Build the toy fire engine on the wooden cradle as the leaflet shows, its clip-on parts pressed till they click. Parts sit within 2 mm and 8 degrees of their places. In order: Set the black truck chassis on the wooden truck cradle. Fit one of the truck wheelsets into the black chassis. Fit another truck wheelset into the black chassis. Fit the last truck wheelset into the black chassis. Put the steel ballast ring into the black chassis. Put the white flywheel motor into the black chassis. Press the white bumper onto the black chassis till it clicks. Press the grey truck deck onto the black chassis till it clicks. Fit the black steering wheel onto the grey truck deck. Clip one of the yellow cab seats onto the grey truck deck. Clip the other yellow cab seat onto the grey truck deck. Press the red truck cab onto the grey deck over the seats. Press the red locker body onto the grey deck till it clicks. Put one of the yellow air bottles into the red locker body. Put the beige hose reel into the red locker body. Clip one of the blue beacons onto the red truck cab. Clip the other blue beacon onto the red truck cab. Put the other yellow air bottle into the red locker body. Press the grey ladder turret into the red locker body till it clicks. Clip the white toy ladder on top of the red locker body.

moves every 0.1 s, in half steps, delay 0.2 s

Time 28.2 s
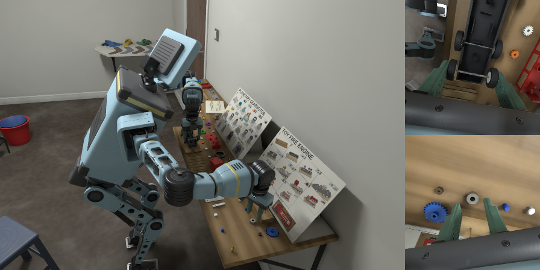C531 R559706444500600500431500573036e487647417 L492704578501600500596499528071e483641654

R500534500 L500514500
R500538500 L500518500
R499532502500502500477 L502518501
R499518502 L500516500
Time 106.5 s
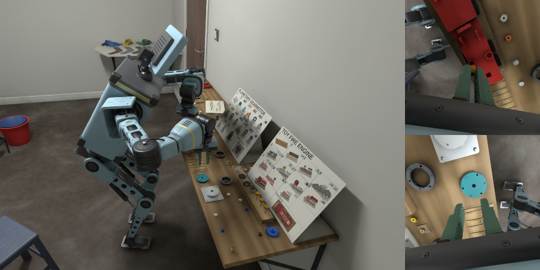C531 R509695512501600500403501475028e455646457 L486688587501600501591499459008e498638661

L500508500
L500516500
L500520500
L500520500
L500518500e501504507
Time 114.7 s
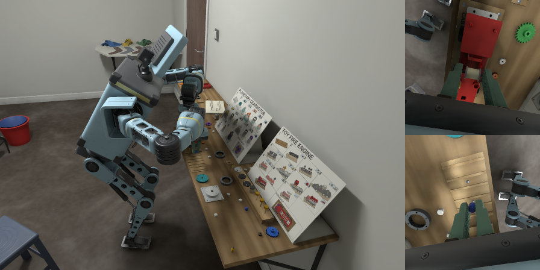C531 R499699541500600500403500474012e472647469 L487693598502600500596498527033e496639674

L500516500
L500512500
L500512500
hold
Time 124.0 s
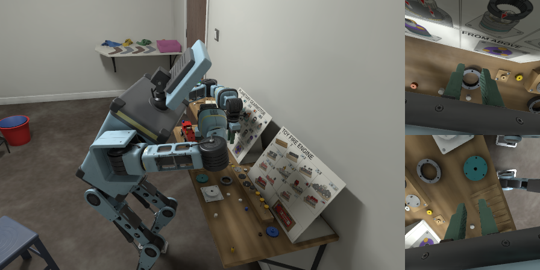C531 R513685515500600499400500496021e515632439 L547698564500600500528500404027e518649634

B512478490
B510480492
B508483493
B506487494
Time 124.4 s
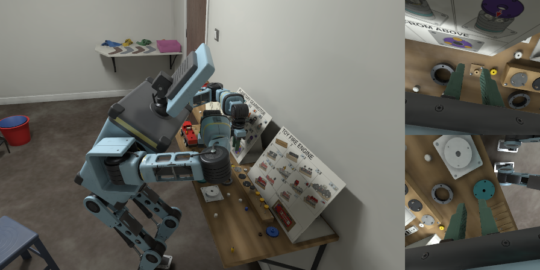C531 R516685502500600499400500499021e516632425 L551698549500600500525500403027e525649621

B505491496
B503495498
hold
hold
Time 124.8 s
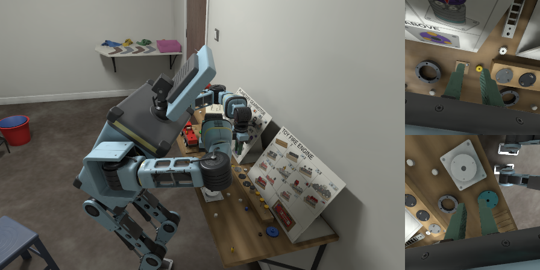C531 R517685496500600499400500500021e516632420 L553698543500600500524500403027e527649615

hold
hold
hold
R506506470500500500503
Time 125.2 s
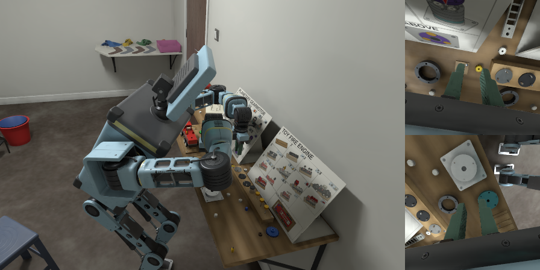C531 R517685496500600499400500500021e516632420 L553698543501600500524500403027e527649615

R513512440 L500500496
R519518415 L500498470
R521520400 L501496442
R523522390 L502494418
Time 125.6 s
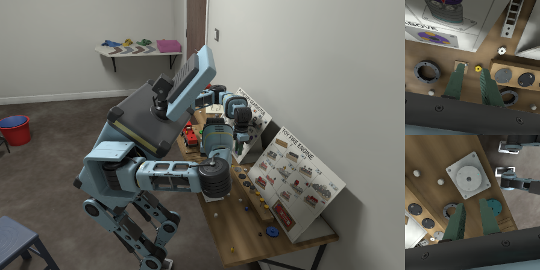C531 R519687485500600499400500500024e513635408 L553698540501600500524500403027e529649613

R526524385 L502492403
R524524382500500500500 L503492392e558490401
R524524382 L502492388
R526524383500500500500 L501490385
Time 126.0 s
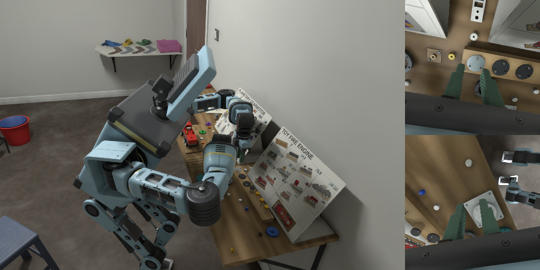C531 R525692459500600499400500500024e503640386 L554697520500600500524500403027e541648595

R526524385e432512430 L502492383500500500500
R526522385500500500500 L502492383
R526522385 L502492383e517488385
R523524395 L502492383e507484388
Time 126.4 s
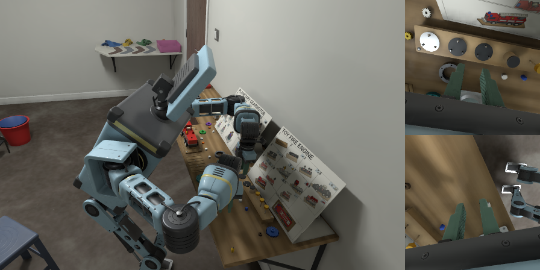C531 R531697433500600500400500500024e487644369 L555695494500600500524500403027e550647569

R522524409 L501496387
R515526430500500500500 L503504397
R511526450 L503516412
R507516473 L502534449
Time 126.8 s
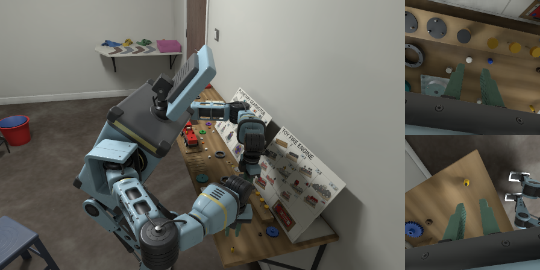C531 R535703413500600500400500500024e477647362 L555694469500600500524500403027e550645545

L503552484
L504558502
L503556503
R500500500 L500532500
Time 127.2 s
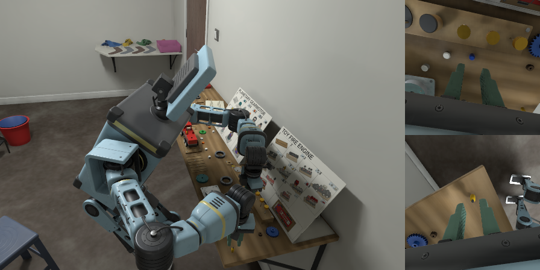C531 R536705409500600500400500500024e476648361 L555704462500600500524500403027e548651538

L500512500
hold
R500500500
R500504500 L499502502
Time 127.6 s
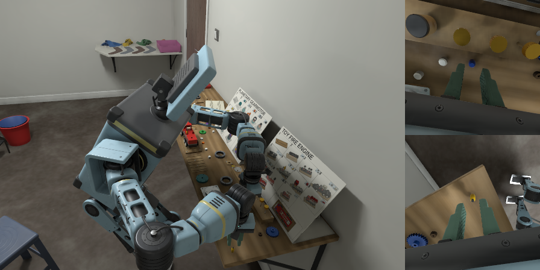C531 R536705409500600500400500500024e476648361 L556708462500600500524500403027e548653538

R500520500 L500518500e501498498
R498538499501502498500 L500536500e500510496
R498542499 L500538500
R500532500500500500500 L500530500
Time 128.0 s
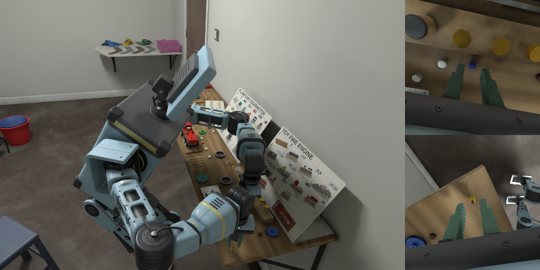C531 R536709409501600500400501501024e475650361 L556712462500600500524500403027e548654538

R502518501 L502518501
hold
hold
R498500499500500500476 L500500500501500498473
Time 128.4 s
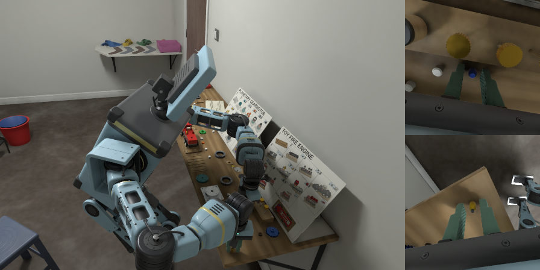C531 R536714409500600500400500501024e476652362 L556717462500600500524500403027e548657538

hold
L500500500500500500500
hold
hold
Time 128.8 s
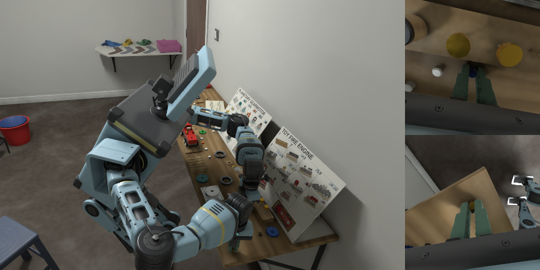C531 R536714409500600500400500501009e475652361 L556717462501600500524500403012e548657538

hold
R500486500 L500464500
R500468500 L498428499
R500448500 L498412499
R500434500e500468500 L497414501
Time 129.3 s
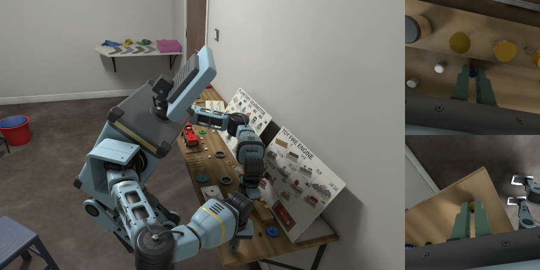C531 R536711409501600500400501501009e475651361 L556709462501600500524500403012e549653539

R500430500e498464499 L500430500
R499436502 L500452500
R500448500 L500478500
R500456500
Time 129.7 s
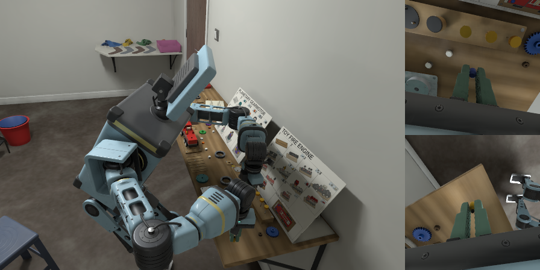C531 R535696409501600500400501501009e475644361 L555694462501600500524500403012e549645538

R500476500
hold
hold
hold
